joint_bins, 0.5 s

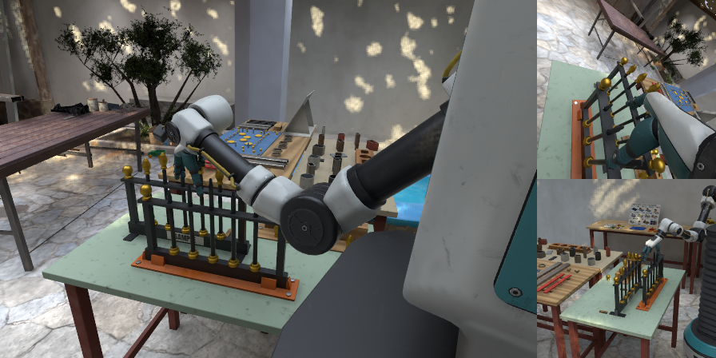R joints 36 -4 79 -18 -77 16, 624 -240 274, 4 -6 -100, 95 -30 6, 96, tips 15 -11 123, 24 105 125, 6 106 126, -10 40 69, -22 38 64. Torso joints 444. Base. Camera 57 250 585, 51 -77 -38, -82 -57 4

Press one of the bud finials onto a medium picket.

137 133 138 138 111 119 188 128 144 129 128 115 129 128 114 128 128 128 128 128 129 125 128 128 128 128
